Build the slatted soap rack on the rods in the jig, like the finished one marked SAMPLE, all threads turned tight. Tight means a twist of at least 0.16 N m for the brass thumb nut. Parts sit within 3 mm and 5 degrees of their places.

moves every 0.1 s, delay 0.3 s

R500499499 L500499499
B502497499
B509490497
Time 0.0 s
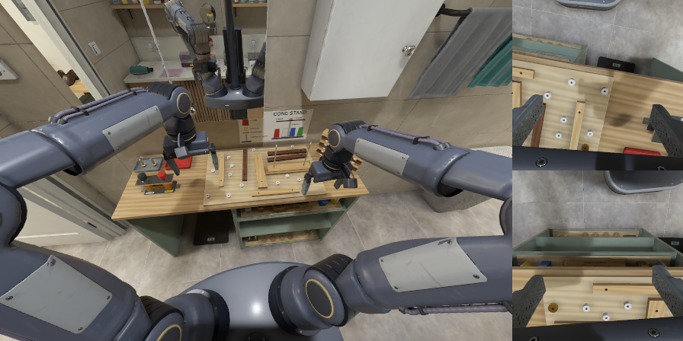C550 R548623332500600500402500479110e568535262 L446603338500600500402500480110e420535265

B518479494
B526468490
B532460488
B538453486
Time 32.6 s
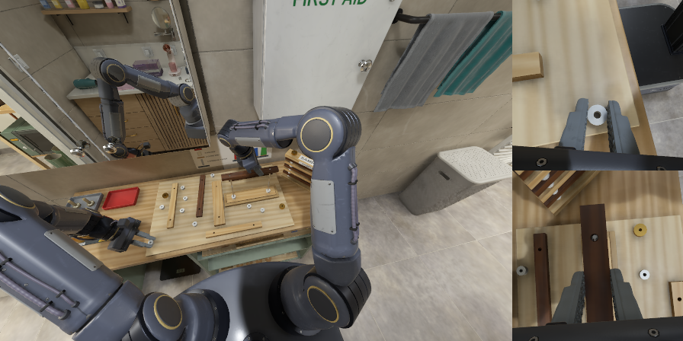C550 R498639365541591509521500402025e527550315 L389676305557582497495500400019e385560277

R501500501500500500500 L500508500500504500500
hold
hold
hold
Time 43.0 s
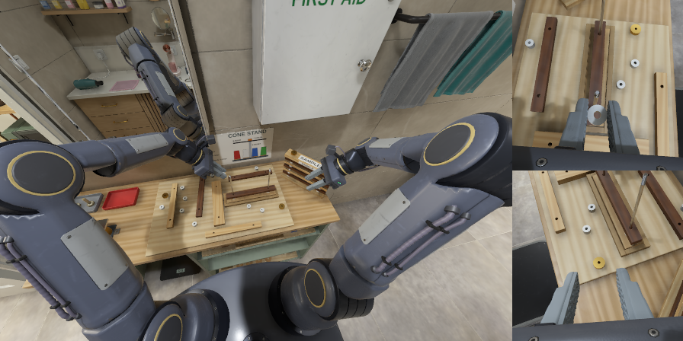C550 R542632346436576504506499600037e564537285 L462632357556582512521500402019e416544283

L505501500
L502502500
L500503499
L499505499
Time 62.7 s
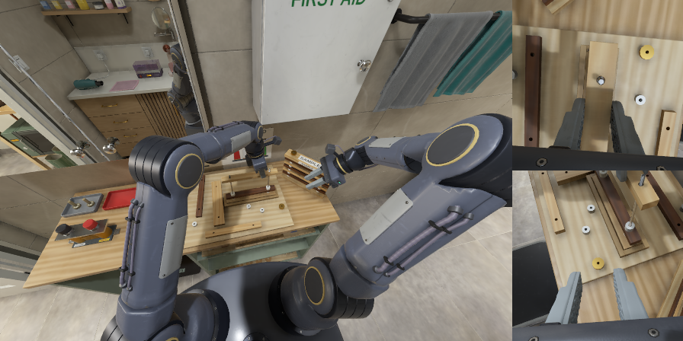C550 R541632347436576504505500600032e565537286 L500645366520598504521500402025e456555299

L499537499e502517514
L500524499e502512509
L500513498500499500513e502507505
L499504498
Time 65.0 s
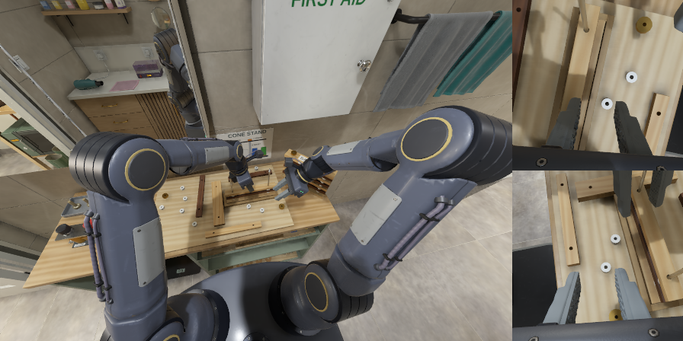C550 R509643340439579493490500599035e559538292 L485647352526596510535500406034e444545291

R447516488500493499500 L445510495504490493500
R449515489501493499500 L446511502504490493500
R449515489501493499500 L446512507504489493500
R449515489501494499500 L446512509504490493500
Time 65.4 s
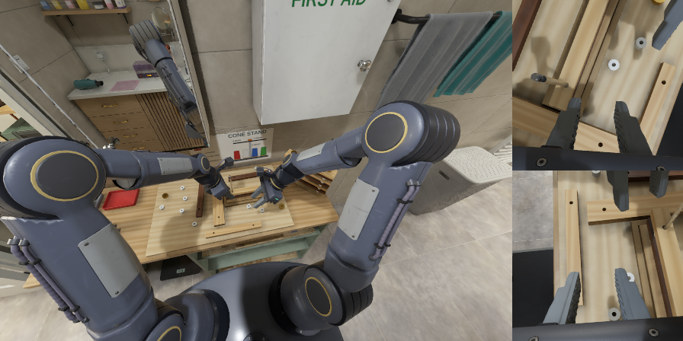C550 R485651335441580487478500598035e548541305 L461650345534592521551501414034e424540280

R448516489501493499500 L446512510505490494500
R448516490501493499500 L446512511506490494500e458519496
R448516493500493499500 L446512512506489494500e458521495
R451516496500493499500 L447512512505490494500
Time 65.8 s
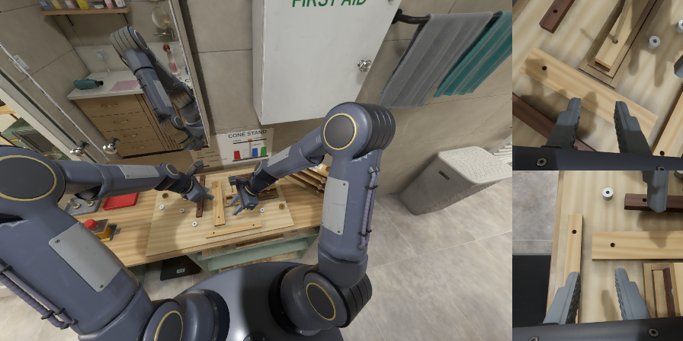C550 R464658330445581482469500595035e533547313 L439655349539586532563500422034e407545279

R455515501500493500500 L447512513506490494500
R461514504501494501500 L446513513506490495500
R472511504501496501500 L447513513507490495500
R482508502500497501500 L450513513507490495500
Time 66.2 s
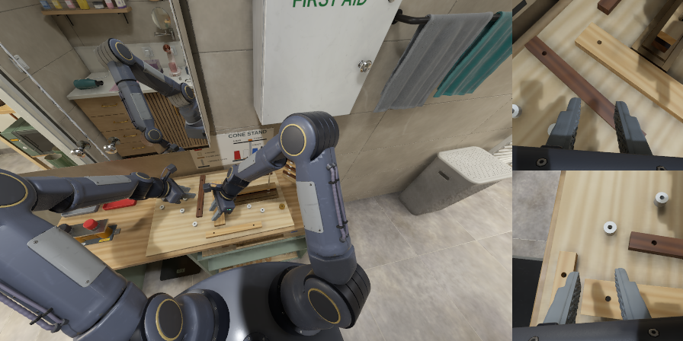C550 R445664328448582477460501592035e519552317 L419659353541581543572500431034e395552277

R492504500500499500500 L462511512505492496500
R498502499 L474509510504494498500
L486507509
L495506507501498500500
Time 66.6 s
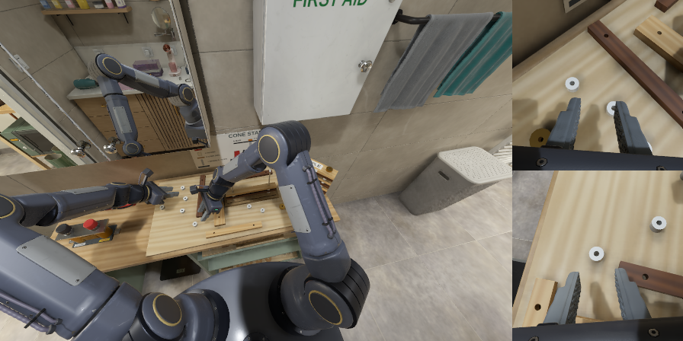C550 R434669330449582474455500589035e509560319 L398665359540573555581500442034e382562274

L501504504
L502501502
hold
hold
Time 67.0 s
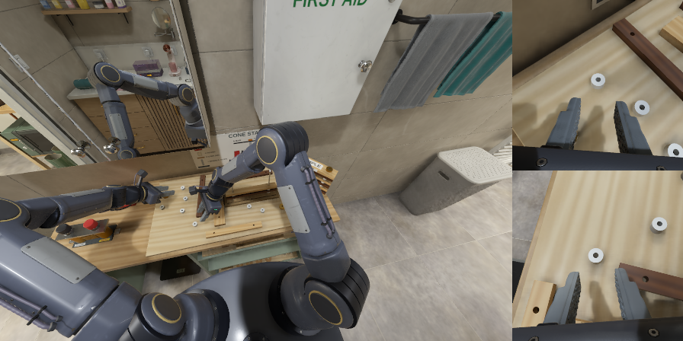C550 R434669330449582474455500589035e507560319 L392669363538571559584500445034e377569276

hold
hold
hold
R502500499 L502499499
R503500499 L503499500
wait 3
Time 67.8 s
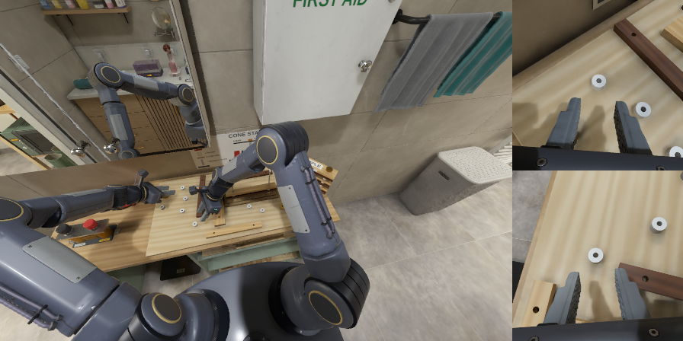C550 R434669330449582474455500589035e508560320 L393669363538571559584500445034e377569276

R495501496 L504501503
R489504492 L507502509
R481510487 L513505518
R478515484 L517508524
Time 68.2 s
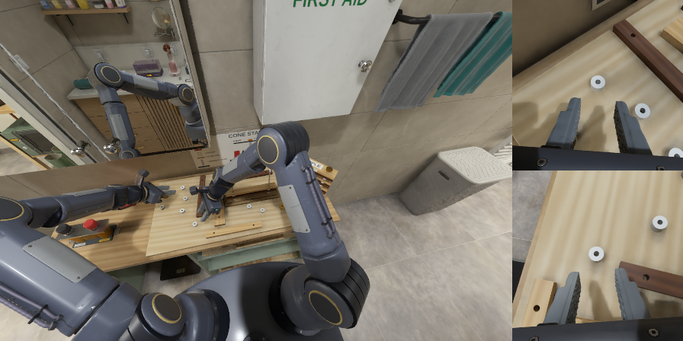C550 R434669330449582474455500589035e507561319 L393669363538571559584500445034e377569277

R483519487 L516513523
R492518493 L512515517
R498513498 L508515509
R501507499500500501476 L504513504501500500500
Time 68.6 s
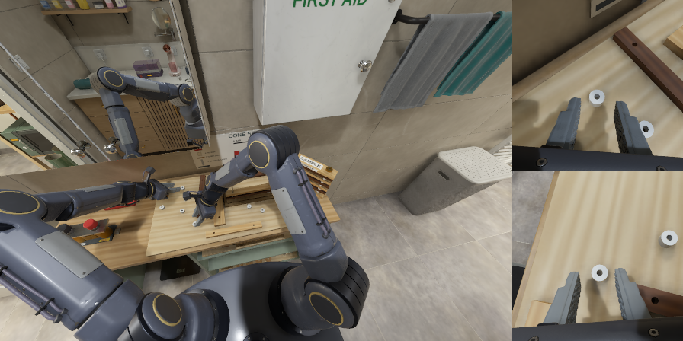C550 R426674324449582474455500589035e500565319 L398672371538571559584500445034e379574284

R501503499 L502509500
L501505499
hold
hold
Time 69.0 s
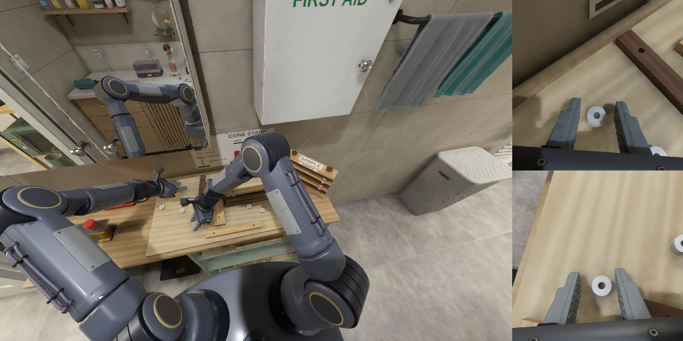C550 R425679323449582474455500589035e499568321 L400678375538571559584500445034e379578287

L500498499500500500477
R502499500500500500492 L501499499
hold
hold
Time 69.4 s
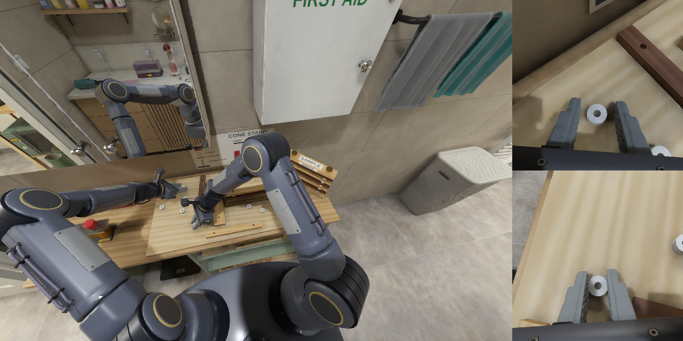C550 R425680323449582474455500589017e499569321 L400679375539571559584500445034e378580287

hold
hold
hold
hold
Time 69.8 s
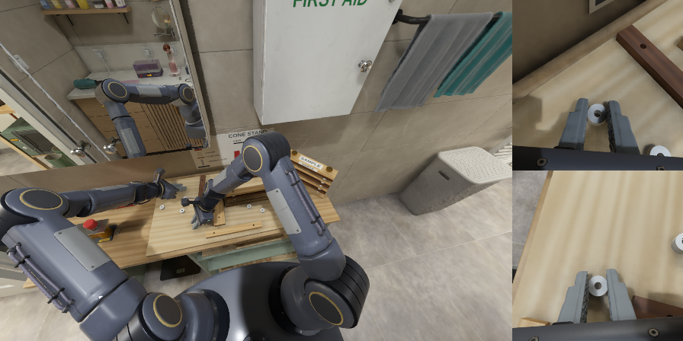C550 R425680323449582474455500589017e499569321 L401679375539571559584500445019e378580287

R501497499 L500496500
R501493499 L501492499
R503486500 L504485498
R508479501500501500500 L509479495500502500500
R520475504500503500500 L520474489500505500500
R532474507500505500500 L531471483501507499500
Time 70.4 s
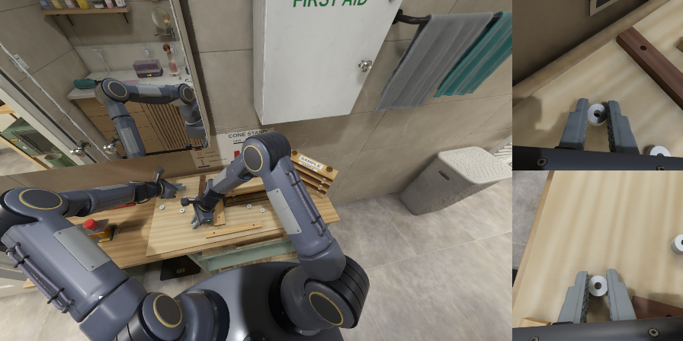C550 R425678323449582474455500589017e500567320 L401677375539571559584500445019e379577287

R541473511500507500500 L541469478501509499500
R547473512500507500500 L546468476501511499500
R549474514500507500500 L548467478501512499500
R548476516500508500500 L547466480500513500500e516476489
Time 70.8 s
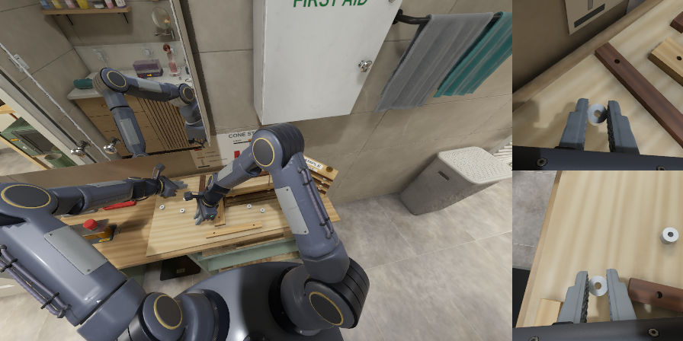C550 R432670325448582476459500591017e507560318 L408669371542570557581500441019e381570284

R547476517500508500500 L546464483500513500500e520475491
R549476518500507499500 L547462485499513500500e524474492
R548476519500507499500 L546462487499512501500
R547477519500507500500 L546463488499512501500
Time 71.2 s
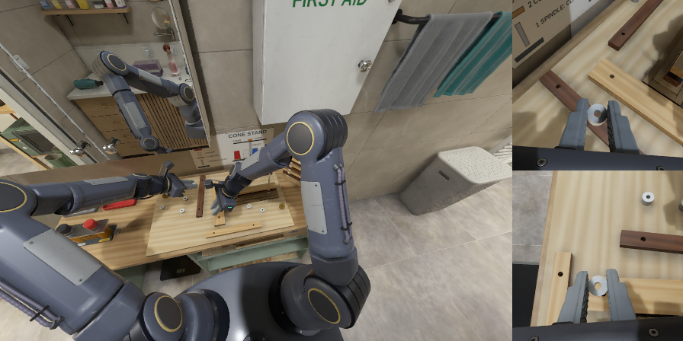C550 R454658332445582483470500596017e528547312 L428653361553569549568500427019e389556277

R547477520500507500500 L544464490500511500500
R547477520500507500500 L542468491500511500500
R547476521500507500500 L535477494500508500500
R547477521500507500500 L525488498500505500500
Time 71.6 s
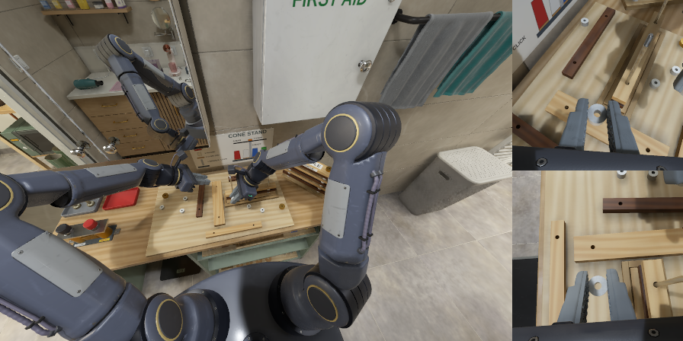C550 R473648340443582489480499598017e541541305 L447638356559571539555500416019e399547274

R546479522500507500500 L515497502500502500500
R546480523500507500500 L510502503
R546481525500507499500 L506503502
R542483526500507499500
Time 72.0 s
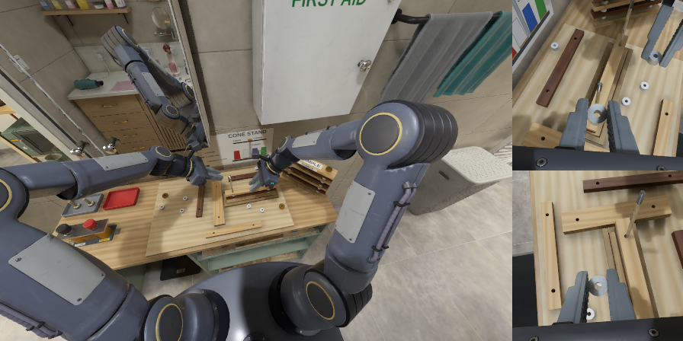C550 R492638350443582495490500600017e550538298 L460630355563571533546500411019e403545274

R533487524500506500500
R523493520500505500500
R511499516500503500500
R502502511500502500500
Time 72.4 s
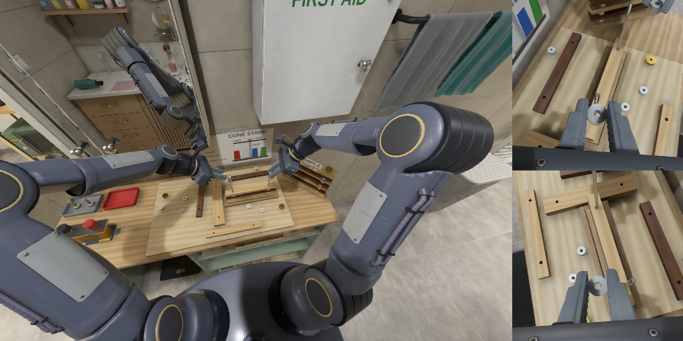C550 R509632359443582500499500600017e554538296 L462631356563571532546500411019e404545276

R496503506
R494502502
R495501499
hold
